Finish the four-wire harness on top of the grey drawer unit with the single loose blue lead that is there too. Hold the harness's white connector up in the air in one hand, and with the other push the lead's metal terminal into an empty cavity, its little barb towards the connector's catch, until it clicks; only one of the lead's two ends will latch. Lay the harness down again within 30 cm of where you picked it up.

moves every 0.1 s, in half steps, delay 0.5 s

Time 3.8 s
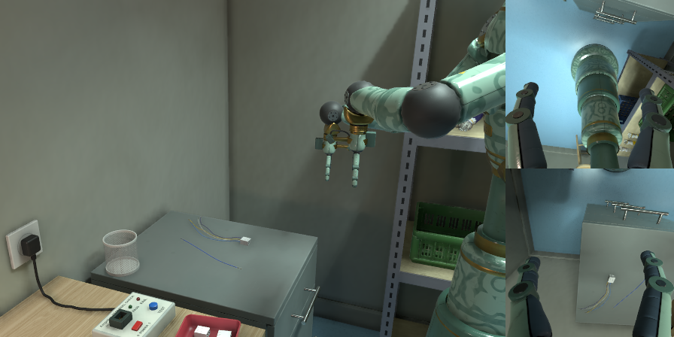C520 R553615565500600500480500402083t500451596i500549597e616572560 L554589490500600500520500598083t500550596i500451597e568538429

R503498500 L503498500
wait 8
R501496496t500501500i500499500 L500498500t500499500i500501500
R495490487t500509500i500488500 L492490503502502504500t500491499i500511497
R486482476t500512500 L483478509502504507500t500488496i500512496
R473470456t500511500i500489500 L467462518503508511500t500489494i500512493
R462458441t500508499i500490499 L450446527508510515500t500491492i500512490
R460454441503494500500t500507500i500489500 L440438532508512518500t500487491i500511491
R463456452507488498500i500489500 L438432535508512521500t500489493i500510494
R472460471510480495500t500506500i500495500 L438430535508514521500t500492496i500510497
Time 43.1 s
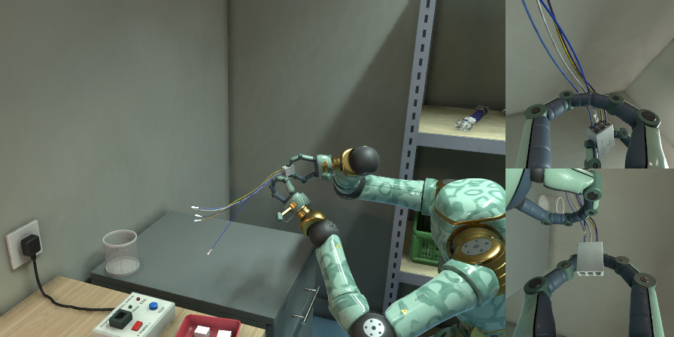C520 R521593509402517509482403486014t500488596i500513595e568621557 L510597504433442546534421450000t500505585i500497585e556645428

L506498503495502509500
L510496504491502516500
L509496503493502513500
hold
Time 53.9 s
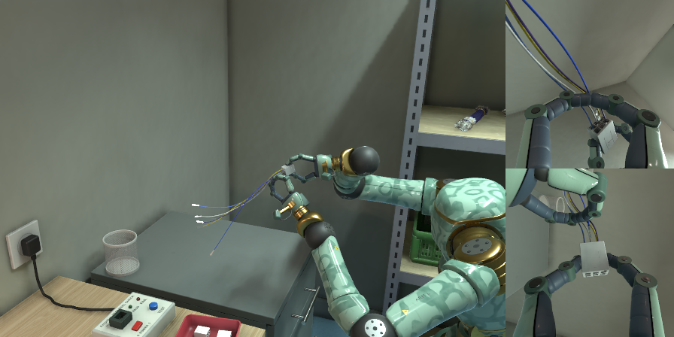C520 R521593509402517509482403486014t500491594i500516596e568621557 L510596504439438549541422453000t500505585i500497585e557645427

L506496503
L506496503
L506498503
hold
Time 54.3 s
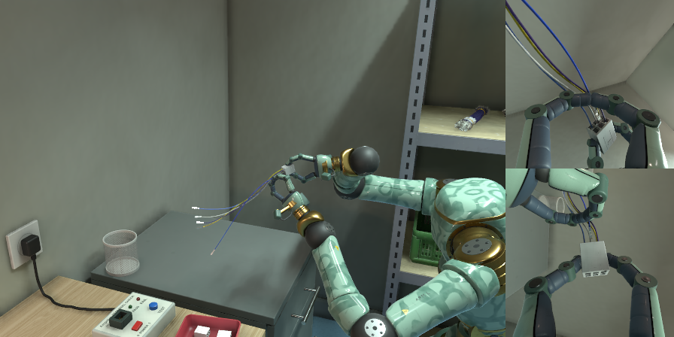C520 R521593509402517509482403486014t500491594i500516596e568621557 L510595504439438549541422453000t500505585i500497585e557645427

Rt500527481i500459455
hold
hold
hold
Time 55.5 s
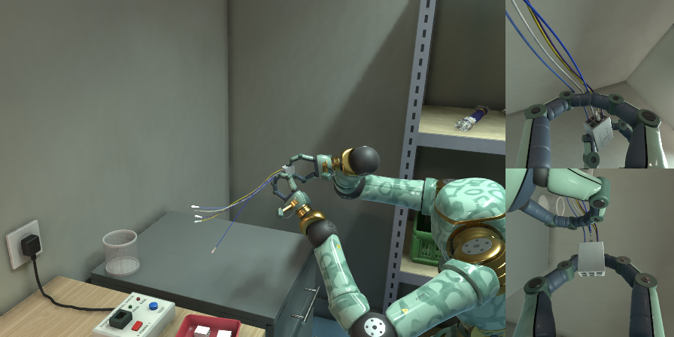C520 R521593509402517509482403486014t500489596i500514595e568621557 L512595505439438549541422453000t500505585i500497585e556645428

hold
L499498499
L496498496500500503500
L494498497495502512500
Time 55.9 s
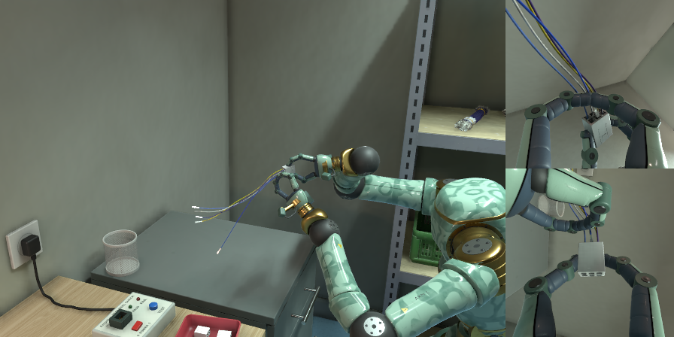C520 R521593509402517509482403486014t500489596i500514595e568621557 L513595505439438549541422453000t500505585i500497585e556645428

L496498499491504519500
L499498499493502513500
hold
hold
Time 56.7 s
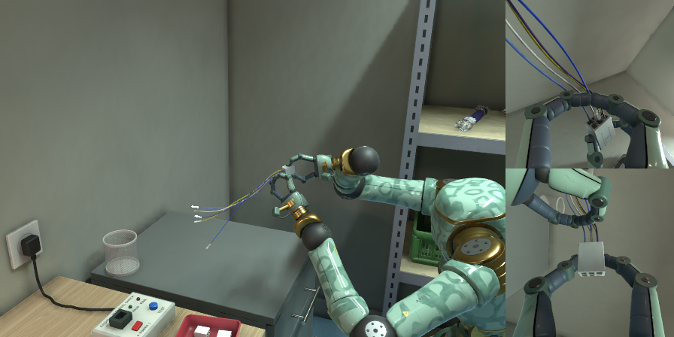C520 R521593509402517509482403486014t500489596i500514595e568621557 L511595504445435553547424455000t500505585i500497585e557646427

L509496503
Rt500531476i500460460 L510496504
L509496505
L507498504
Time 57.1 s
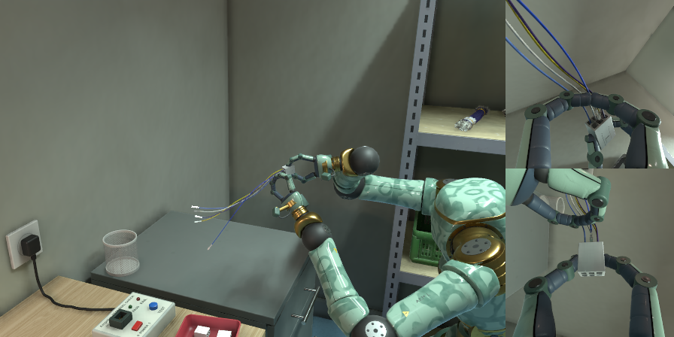C520 R521593509402517509482403486014t500489596i500514595e568621557 L511595504445435553547424455000t500505585i500497585e557646427

hold
hold
hold
hold
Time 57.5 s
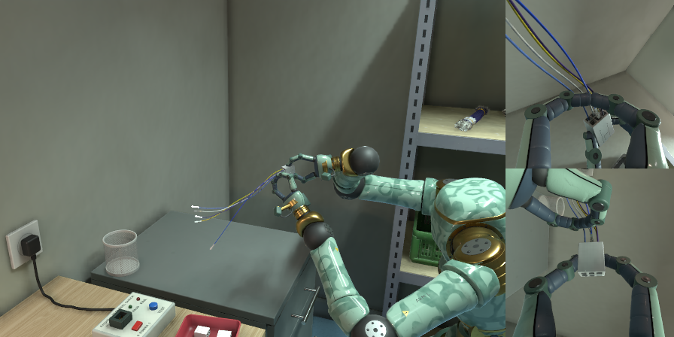C520 R521593509402517509482403486014t500489596i500514595e568621557 L512594505445435553547424455000t500505585i500497585e557646428

L500498500
L497498497
L497500497
L499500499
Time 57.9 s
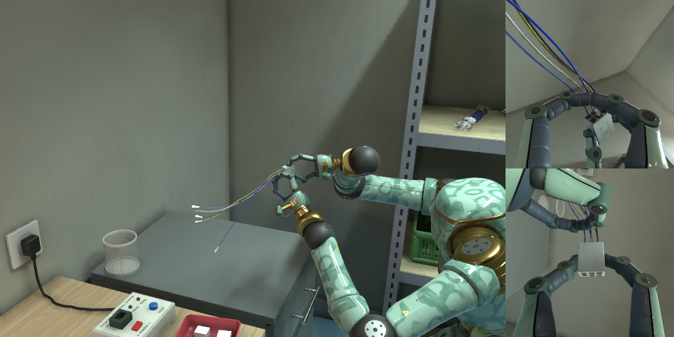C520 R521593509402517509482403486014t500489596i500514595e568621557 L512595505445435553547424455000t500505585i500497585e557646428

hold
L504498501
L506496503
L506496503
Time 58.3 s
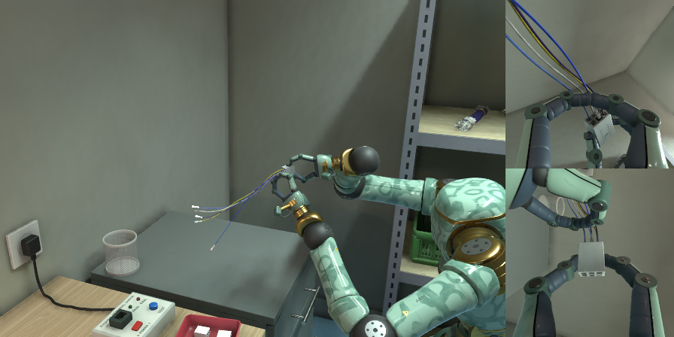C520 R521593509402517509482403486014t500489596i500514595e568621557 L512595505445435553547424455000t500505585i500497585e557646427

L509496503
L509498503
Rt500531475i500460461 L506498503
hold
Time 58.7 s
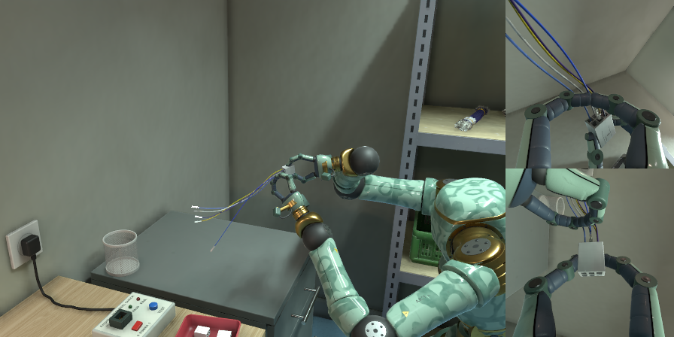C520 R521593509402517509482403486014t500489596i500514595e568621557 L511595505445435553547424455000t500505585i500497585e557646428

hold
L506496503
L510496504
L510496507
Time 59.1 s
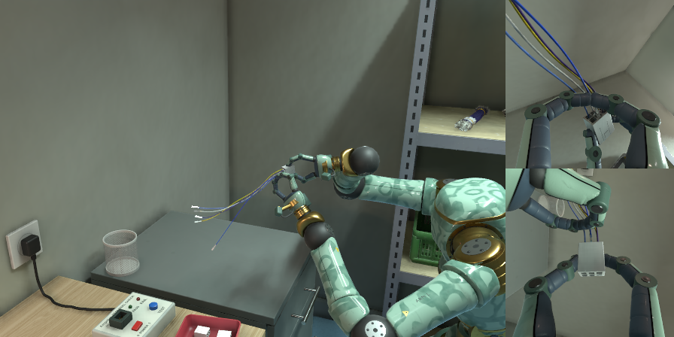C520 R521593509402517509482403486014t500489596i500514595e568621557 L512595505445435553547424455000t500505585i500497585e557646428

L507496510
L505496510
L506496508499500501500
L507496507
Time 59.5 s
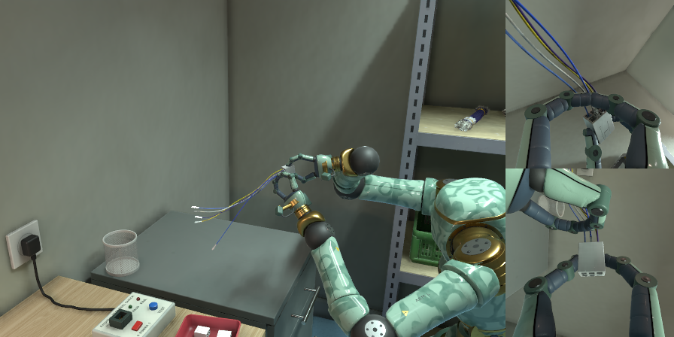C520 R521593509402517509482403486014t500489596i500514595e568621557 L513595505445435553547424455000t500505585i500497585e557646428

L510496507
L510496507
L510494507
L512494508
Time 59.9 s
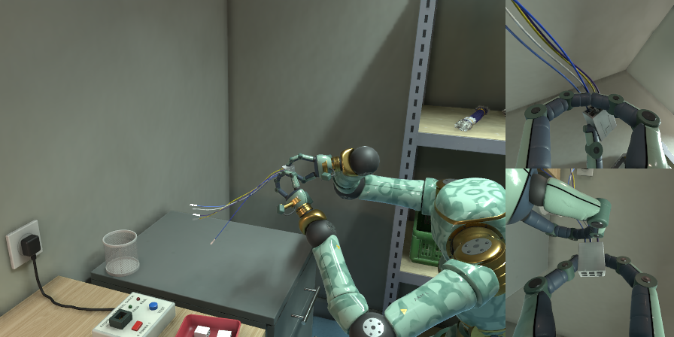C520 R521593509402517509482403486014t500489596i500514595e568621557 L514594507445435553547424456000t500505585i500497585e556646429

Ri500460463 L513496509
L513496509t500496497i500506496
L515494511i500507496
Li500507495
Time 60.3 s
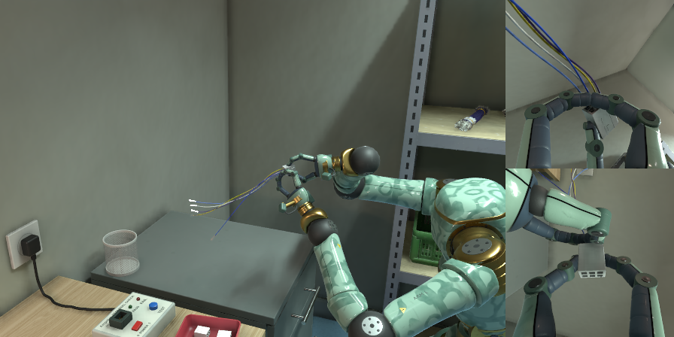C520 R521593509402517509482403486014t500489595i500514595e568621557 L515594508445435553547424456000t500505585i500497585e556645429

Lt500496497
hold
Li500508495
hold
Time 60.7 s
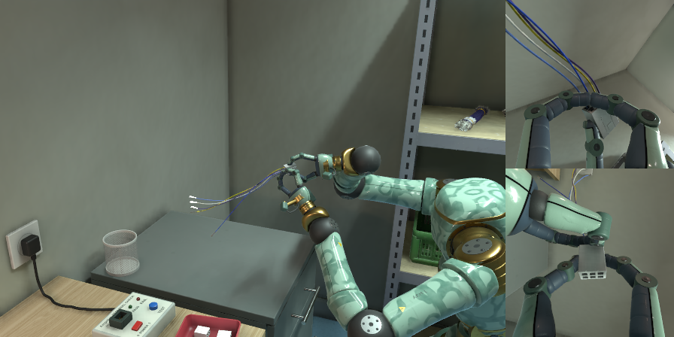C520 R522593510402517510482403487014t500489595i500514595e568620557 L516593509445435553547424456000t500504585i500497585e555645430

L509498505
L504498501
L501500499
L500500497
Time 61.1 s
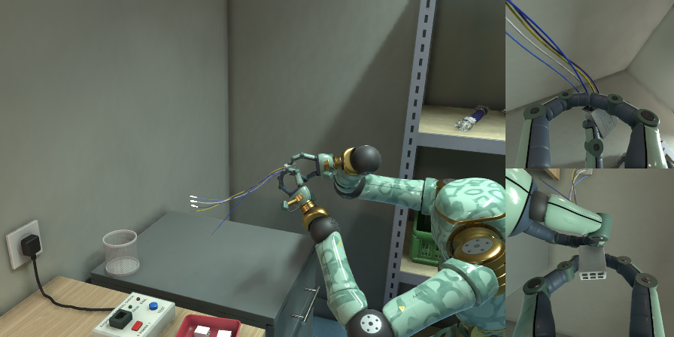C520 R522593510402517510482403487014t500489595i500514595e568620557 L516593509445435553547424456000t500504585i500496585e555645430

L501500496
L501500493
Ri500459462
Li500507496
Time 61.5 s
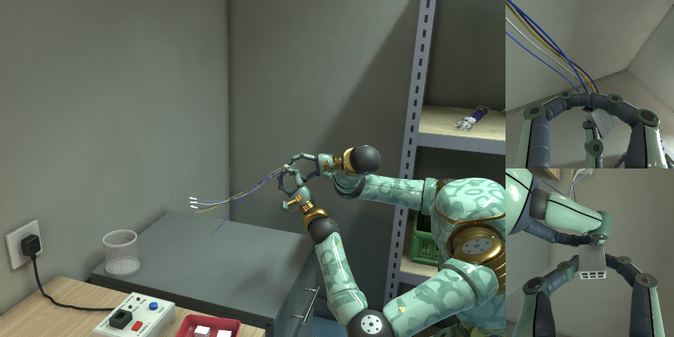C520 R521593510402517509482403487014t500489595i500514595e568621557 L515594508445435553547424456000t500504585i500497585e556645430

L503498500t500498498i500505497
hold
hold
L503498500t500497498
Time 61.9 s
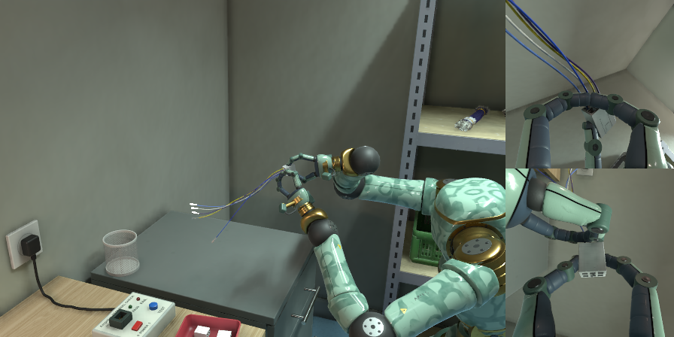C520 R521593509402517509482403486014t500489595i500514595e568621557 L515594507446435553547424456000t500504585i500497585e556645429

L503498497
L500498494
L497498494
hold
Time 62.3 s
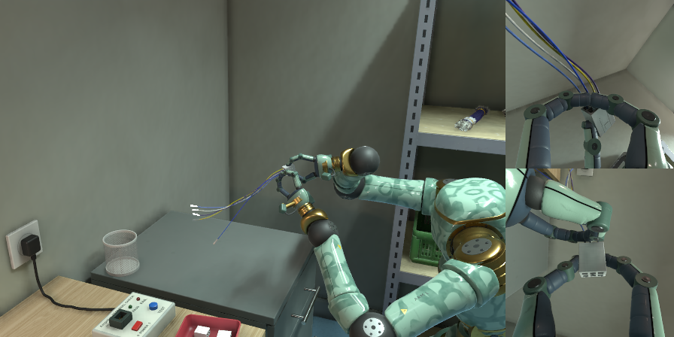C520 R521593509402517509482403486014t500489595i500514595e568621557 L515594507446435553547424456000t500505585i500497585e556646428

hold
hold
hold
L506498503
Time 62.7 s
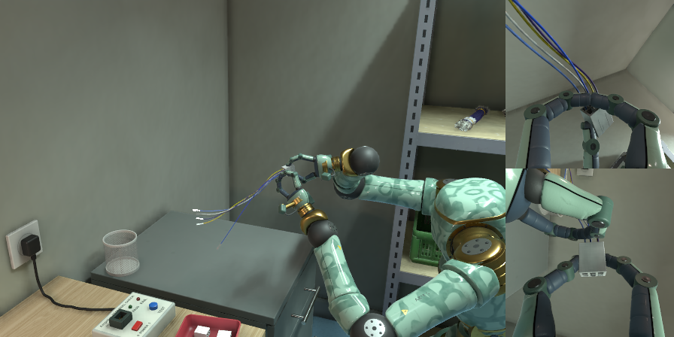C520 R521593509402517509482403486014t500489595i500514595e568621557 L514594506446435553547424456000t500505585i500497585e557646428

L509498503
L509496503
L506496503
hold
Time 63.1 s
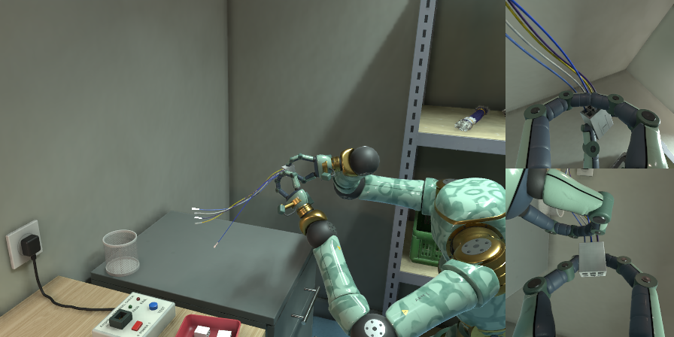C520 R521593509402517509482403486014t500489595i500514595e568621557 L514594506446435553547424456000t500505585i500497585e557646428

L504498501
hold
hold
hold
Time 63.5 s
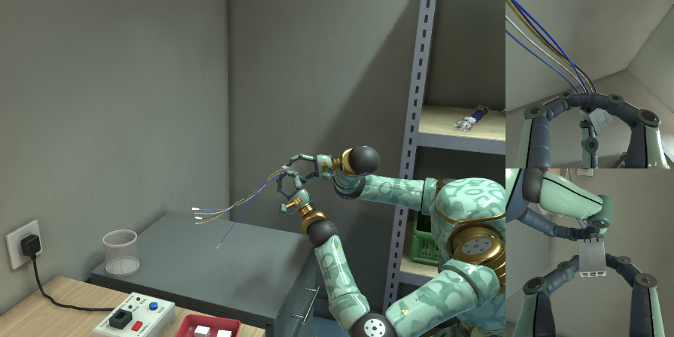C520 R521593509402517509482403486014t500489595i500514595e568621557 L515594506446435553547424456000t500505585i500497585e557645428

Lt500499498i500502498
Lt500501499i500498499
Lt500503500i500496500
Lt500503500i500495500
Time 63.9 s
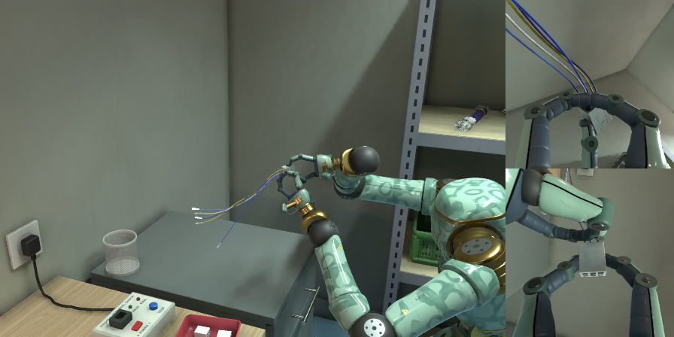C520 R521593509402517509482403486014t500489595i500514595e568621557 L515594507446435553547424456000t500505585i500497585e557645428

hold
Li500498500
hold
hold
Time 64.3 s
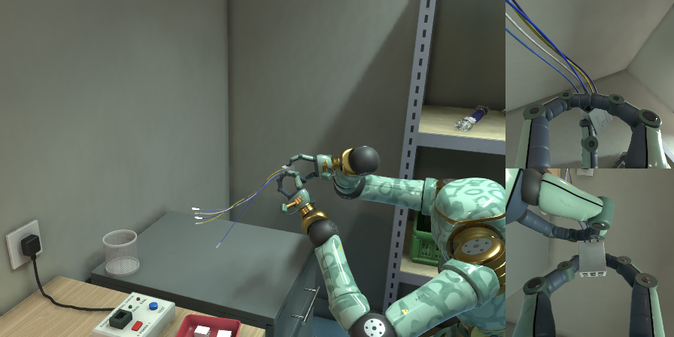C520 R521593509402517509482403486014t500489595i500514595e568621557 L515594507446435553547424456000t500506584i500495585e557645428

hold
Li500498500
Li500498501
hold
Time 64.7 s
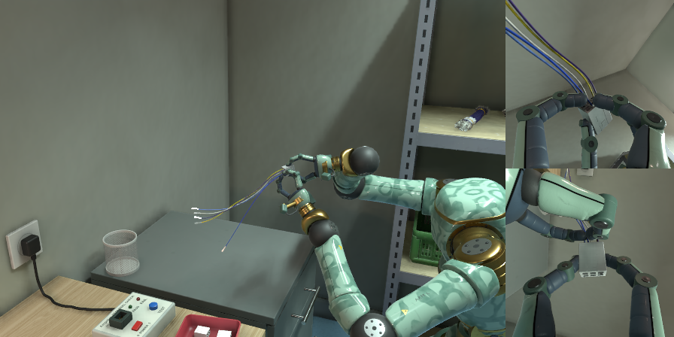C520 R521593509402517509482403486014t500489595i500514595e568621557 L515594507446435553547424456004t500508584i500493584e557645428

hold
hold
hold
hold
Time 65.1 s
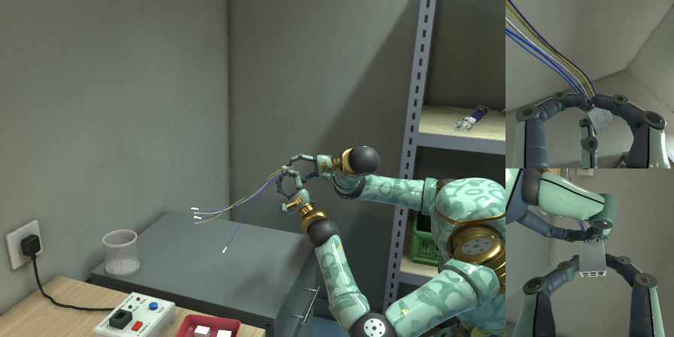C520 R521593509402517509482403486014t500489595i500514595e568621557 L515594507446435553547424456005t500508584i500492584e557645428

Li500501500
hold
hold
hold
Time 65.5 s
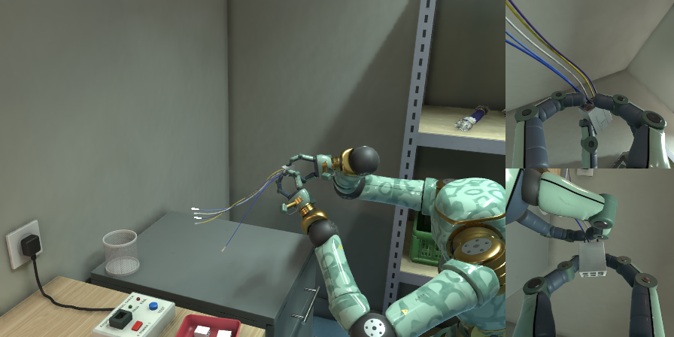C520 R521593509402517509482403486014t500489595i500514595e568621557 L515594507446435553547424456005t500508584i500492585e557645428

hold
hold
hold
hold
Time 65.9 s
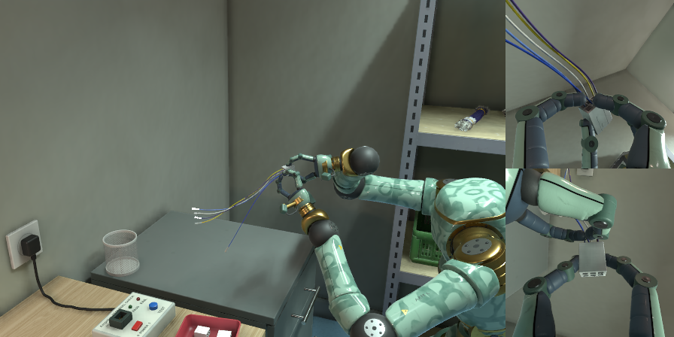C520 R521593509402517509482403486014t500489595i500514595e568621557 L515594507446435553547424456005t500508584i500492585e557645428

hold
hold
L501500501t500503500i500497500
L500504500501502499500
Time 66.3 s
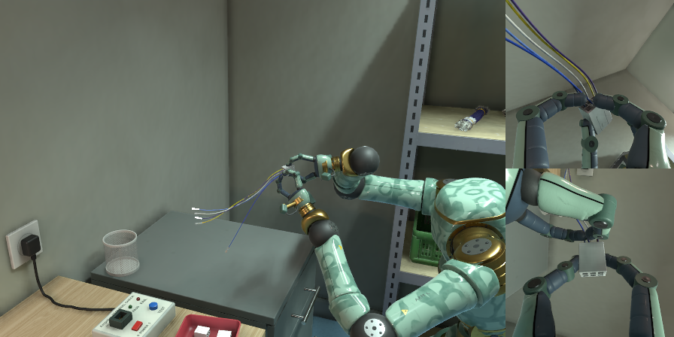C520 R521593509402517509482403486014t500489595i500514595e568621557 L515594507446435553547424456004t500508584i500493585e557645428

L497506500505510491500
L496504499511520485500
L494504497512524481500
L496506496512524481500
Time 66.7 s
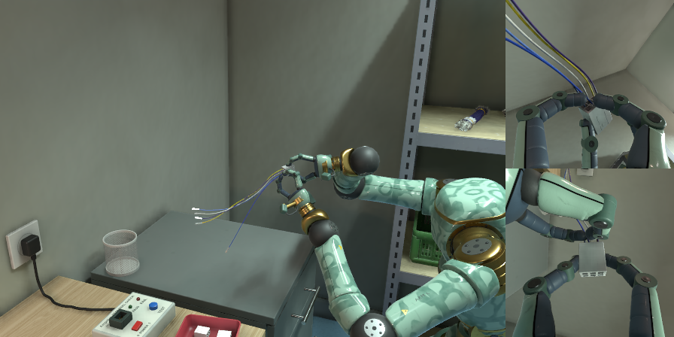C520 R521593509402517509482403486014t500489595i500514595e568621557 L515594507446435553547424456005t500508584i500492585e557646428

L496506496512524481500e504512501
L494506497514524483500
Rt500530477i500459461 L496506499514522483500
L499504499511522483500
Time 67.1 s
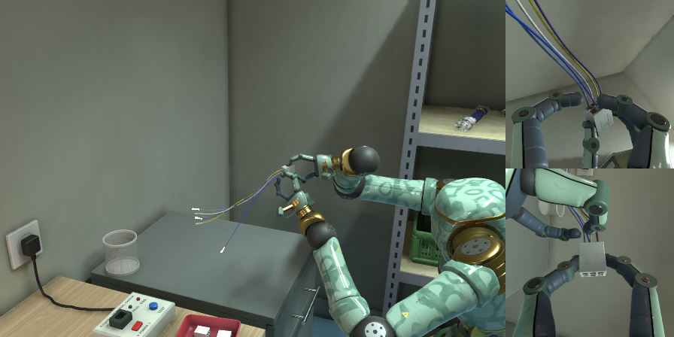C520 R521593509402517509482403486014t500489595i500514595e568621557 L514596506446437556534423446010t500511584i500490585e557648428

L500500500508514488500
hold
hold
L503498500
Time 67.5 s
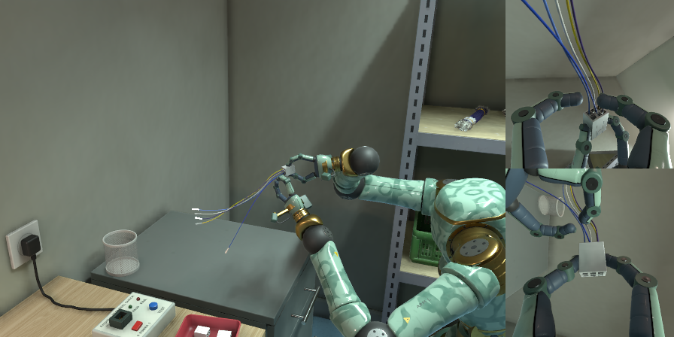C520 R521593509402517509482403486014t500489595i500514595e568621557 L512597505448439559513426434010t500511584i500490585e559651428

hold
hold
hold
hold
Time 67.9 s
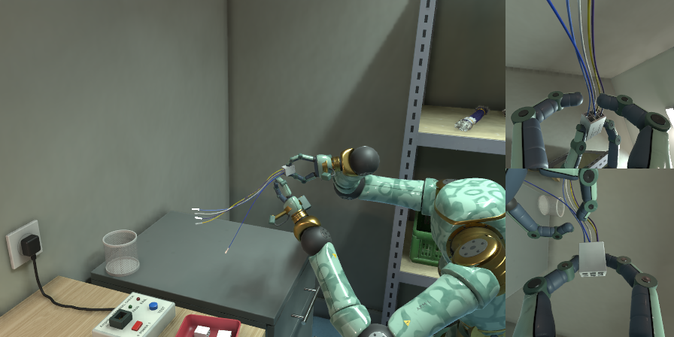C520 R521593509402517509482403486014t500489595i500514595e568621557 L512598505448439560505428431010t500511584i500490585e559652429

hold
hold
L501494501
L500490503
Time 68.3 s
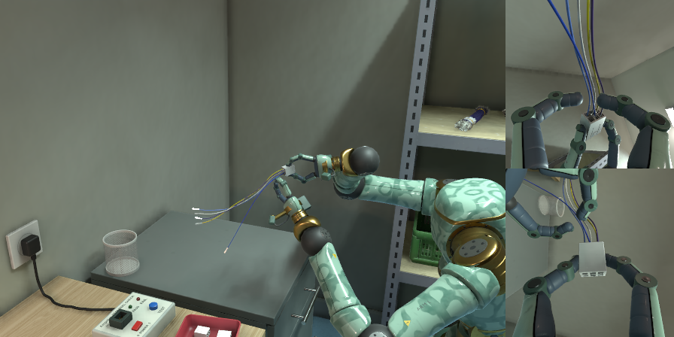C520 R521593509402517509482403486014t500489595i500514595e568621557 L512598505448439560505428431010t500511584i500490585e559652429

L500492503
hold
hold
Lt500495500i500505500
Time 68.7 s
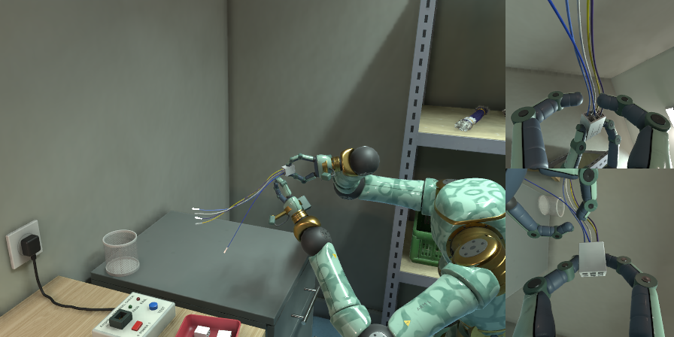C520 R521593509402517509482403486014t500489595i500514595e568621557 L511598505448439560505428431010t500511584i500490585e559652429

hold
Lt500495500i500505500
Lt500496500i500506499
hold
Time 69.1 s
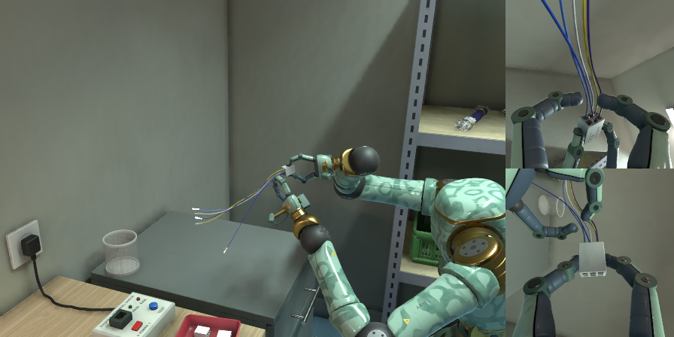C520 R521593509402517509482403486014t500489595i500514595e568621557 L511597505448439560505428431010t500511584i500490585e559651429

Lt500497500i500504500
Lt500500499i500503498
Lt500497497i500507495
Lt500495496i500510493
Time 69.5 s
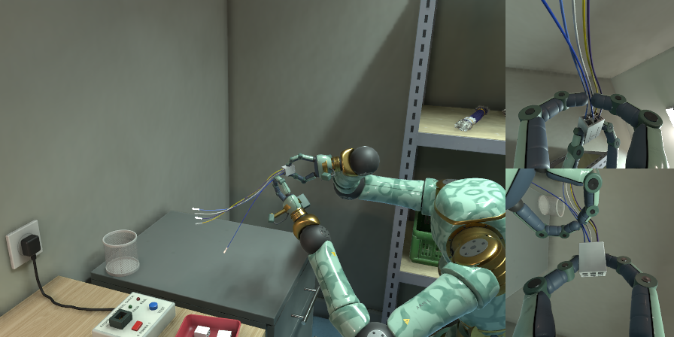C520 R521593509402517509482403486014t500489595i500514595e568621557 L511597505448439560505428431001t500506584i500494585e559651429

hold
hold
hold
hold
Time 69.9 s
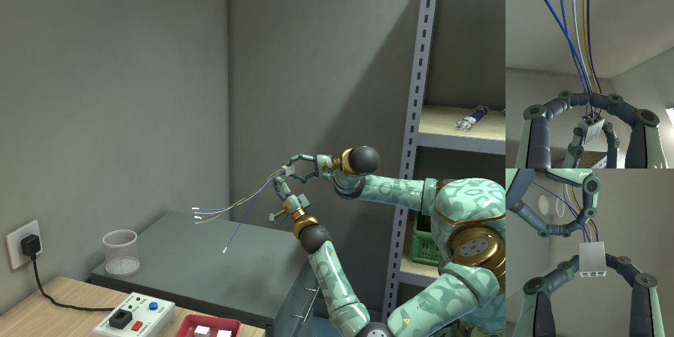C520 R521593509402517509482403486014t500489595i500514595e568621557 L511597505448439560505428431000t500505584i500497585e559651429

hold
hold
L503496500496494510500t500494496i500510493
L504492498494488519500t500493495i500511492
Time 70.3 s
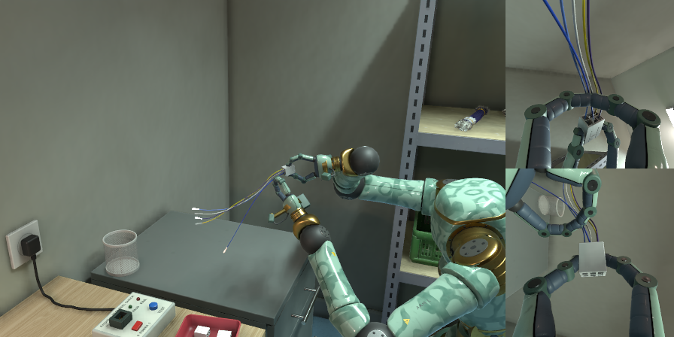C520 R521593509402517509482403486014t500489595i500514595e568621557 L511597505448439560505428431000t500505584i500497585e559651429

L504490498492486523500i500512491
L504490498492486523500
L504492498494486521500t500492495
L506492500494488521500e503514517
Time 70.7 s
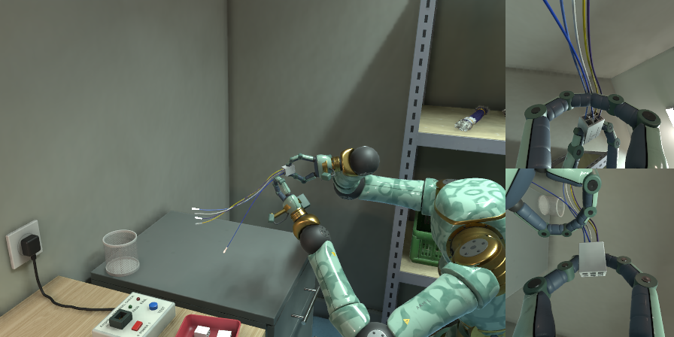C520 R521593509402517509482403486014t500489595i500514595e568621557 L511597505449438560508427432000t500505584i500497585e559652429

L506494500496492513500e502508510
hold
hold
hold
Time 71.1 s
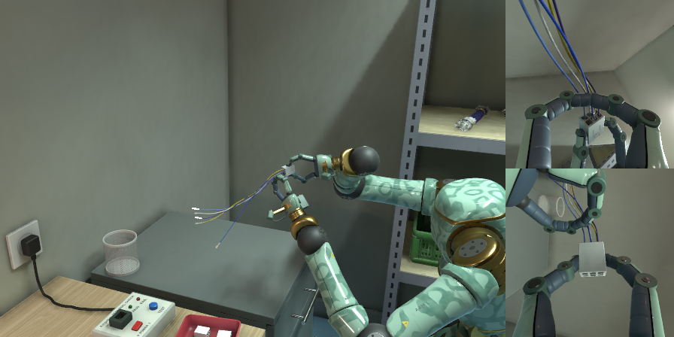C520 R521593509402517509482403486014t500489595i500514595e568621557 L511595505453434558525426437000t500505584i500498585e559654432

hold
L504496501
L504494501
hold
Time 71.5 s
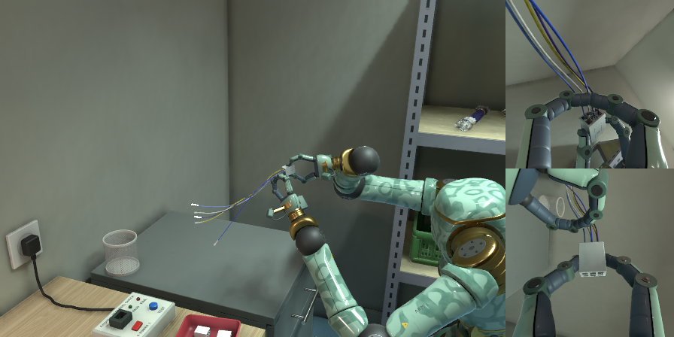C520 R521593509402517509482403486014t500489595i500514595e568621557 L512595505455432558533427440000t500504584i500497585e559656433

hold
hold
hold
hold
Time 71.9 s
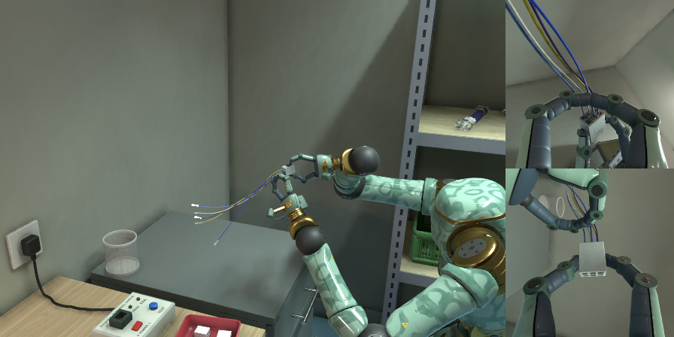C520 R521593509402517509482403486014t500489595i500514595e568621557 L512595505455432558533427440000t500504584i500497585e559656433

hold
hold
hold
hold
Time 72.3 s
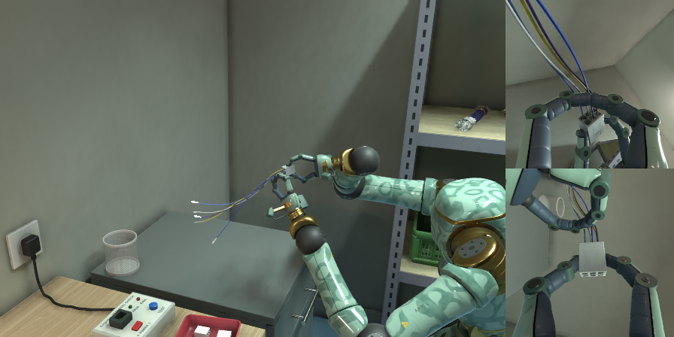C520 R521593509402517509482403486014t500489595i500514595e568621557 L512594505455432558533427440000t500504584i500497585e559655433

hold
L509496503
L512496505
L512496505
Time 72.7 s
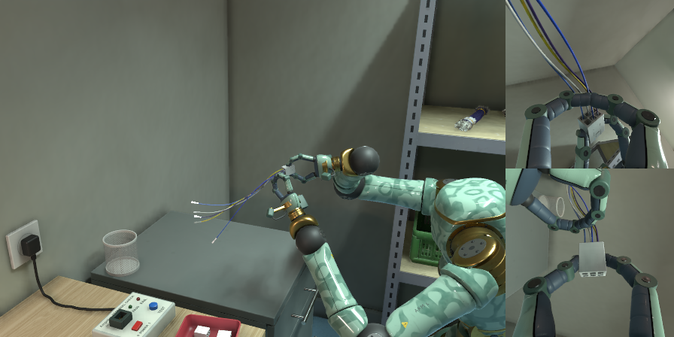C520 R521593509402517509482403486014t500489595i500514595e568621557 L512594505455432558533427440000t500504584i500497585e559655433

L512494505
hold
L504496501499500501500
hold
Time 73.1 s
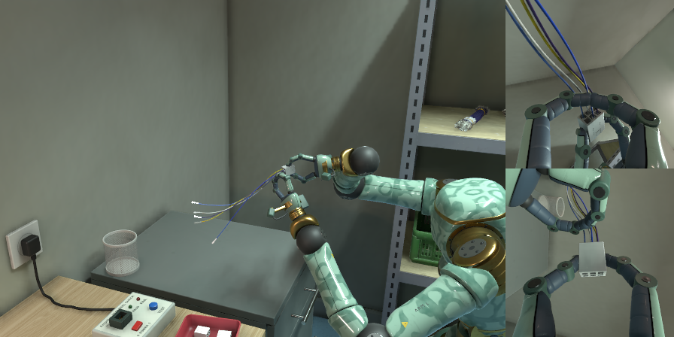C520 R521593509402517509482403486014t500489595i500514595e568621557 L513594505455432558533427440000t500504584i500497585e559655433

hold
hold
hold
L507502498
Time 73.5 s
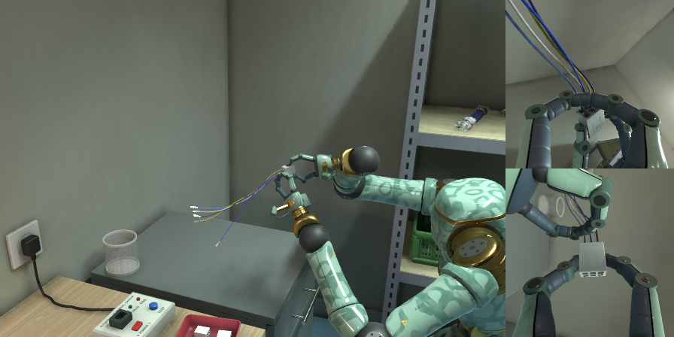C520 R521593509402517509482403486014t500489595i500514595e568621557 L514594506455432558533427440000t500504584i500497585e559654432

L508508497501502499500t500495496i500509493
L507508496505508488500t500500498i500502497
L504508498508514477500t500504499i500495499
L500506500507516471500t500505500i500493500
